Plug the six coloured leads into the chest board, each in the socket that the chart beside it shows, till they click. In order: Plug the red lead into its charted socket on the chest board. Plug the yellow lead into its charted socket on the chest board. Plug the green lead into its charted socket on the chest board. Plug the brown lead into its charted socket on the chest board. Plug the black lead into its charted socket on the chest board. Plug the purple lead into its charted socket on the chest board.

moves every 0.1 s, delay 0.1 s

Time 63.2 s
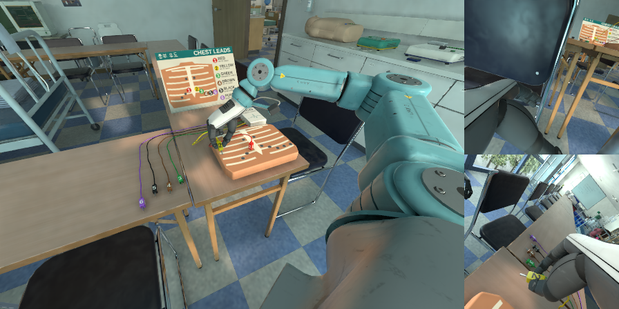C542 R490582354486599504409489459001t516535624i517558625m506545563e580540335 L468655217551556565578501438096t515512623i521394624m504394625e461582117 E452542

R526501514515495510500
R525501514515494509500
R524501513515493509500
R524501514514493509500
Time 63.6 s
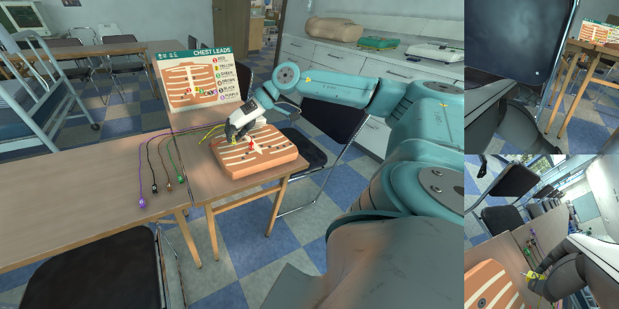C542 R499582360473593523414487450001t517535623i517558625m506545563e592540327 L468655217551556565578501438096t515512623i521394624m504394625e461582117 E452542

R524502514514492509500e518505483
R524502514515491508500e516509484
R523501513515491508500e513507485
R523502513514491508500
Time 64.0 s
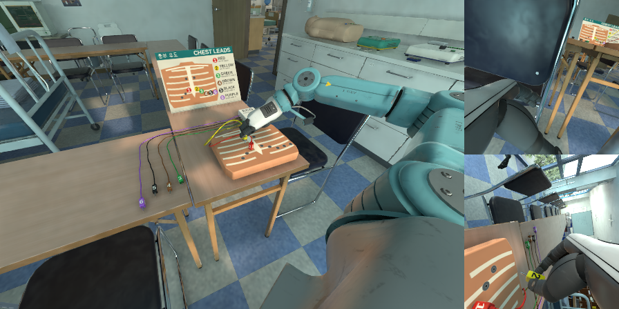C542 R510582367455580539424489436001t517535623i517558625m506545563e600542319 L468655217551556565578501438096t515512623i521394624m504394625e461582117 E452542

R523504514514490508500
R522506514514490508500
R522508514514490507500
R522513514512491506500
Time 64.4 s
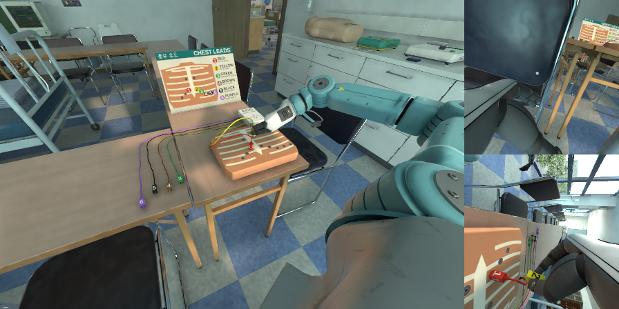C542 R519584373440565547435494424001t518535623i517558625m506545563e603545315 L468655217551556565578501438096t515512623i521394624m504394625e461582117 E452542

R521517514509493504500
R516521511505496502500
R511522508503498501500e495504504
R506520505e496504504
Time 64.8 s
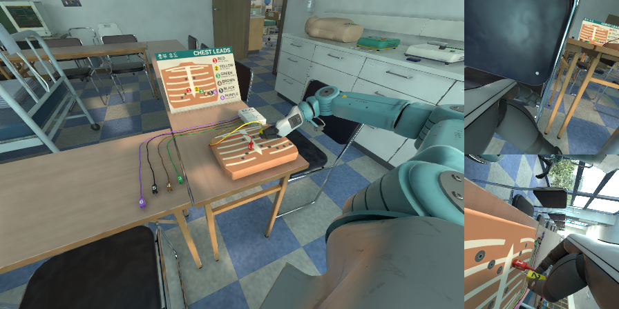C542 R527591378433557548442500419001t518535623i517558625m506545563e602546315 L468655217551556565578501438096t515512623i521394624m504394625e461582117 E452542

R503515503e497503502
R501508501
hold
R500501500
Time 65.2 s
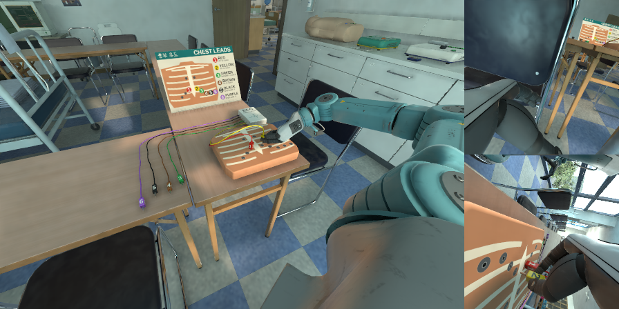C542 R528595379432556548442500418001t518535623i517558625m506545563e602547316 L469654217551556565578501438096t515512623i521394624m504394625e461581117 E452542

hold
hold
R501502500
R501504501
R500505501
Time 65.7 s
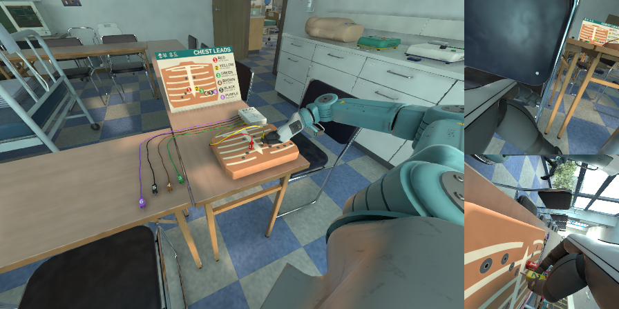C542 R529596379433556548442500418001t518535623i517558625m506545563e602547316 L469654217551556565578501438096t515512623i521394624m504394625e461581117 E452542

R500504500
R500504500
R500505500t502517495
hold
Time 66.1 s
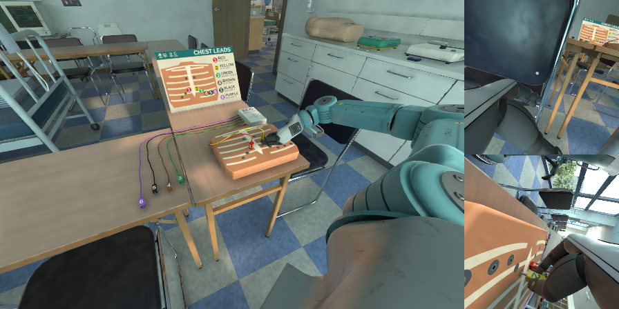C542 R529598379432556548442500418001t518535623i517558625m506545563e601547317 L469654217551556565578501438096t515512623i521394624m504394625e461582117 E452542

hold
hold
R500503500
R500506500
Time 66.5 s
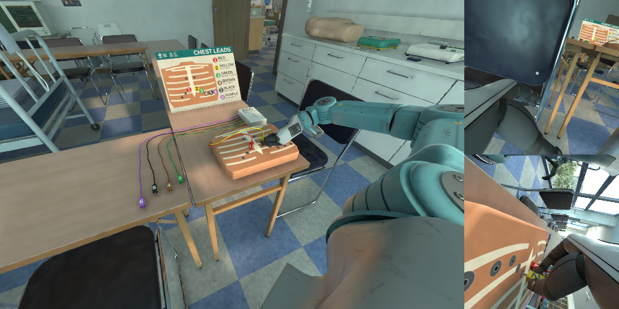C542 R529599379433556548442500418002t517535624i517558625m506545563e601547317 L469654217551556565578501438096t515512623i521394624m504394625e461582117 E452542

R500508500t503521492i503479491
R501508500t503525489i504475488
R501508500t504529487i505472486
R500509501t506532484i507469483
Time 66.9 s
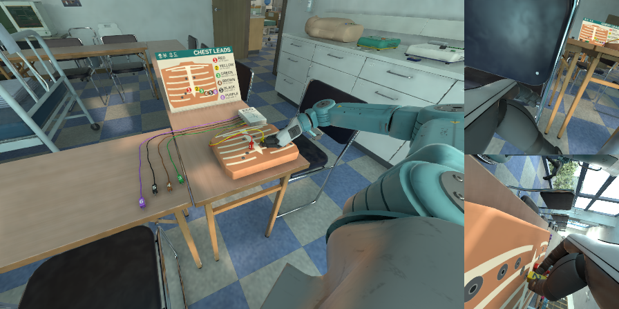C542 R529601379432556548442500418001t516536624i516558625m506545563e601547318 L469654217551556565578501438096t515512623i521394624m504394625e461582117 E452542

R500509501t507535482i508465480
R500508501t507537480i508464478
Rt507536480
hold
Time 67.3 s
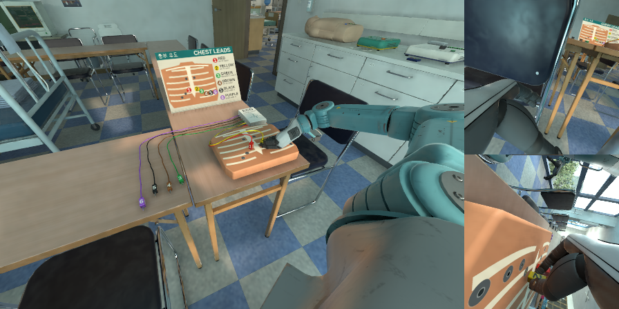C542 R529602380432555548442500418000t515536624i516558625m506545563e600547319 L469654217551556565578501438096t515512623i521394624m504394625e461582117 E452542

R500504500
R500501500
R500501500
R500501500
hold
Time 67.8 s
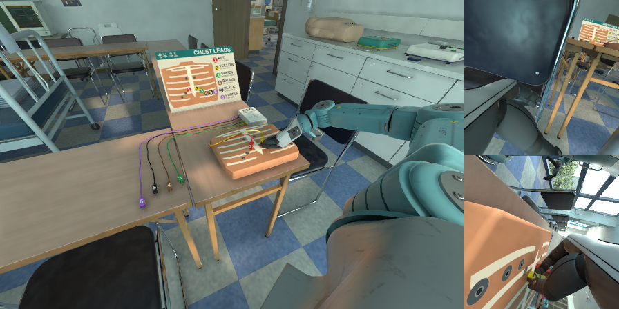C542 R529601379432556548442500418000t516536624i516558625m506545563e600547318 L469654217551556565578501438096t515512623i521394624m504394625e461581117 E452542

hold
R500500500
R500499500
hold
R500499500t505530485i507469483m500501499
Rt504524490i505475488m500501498
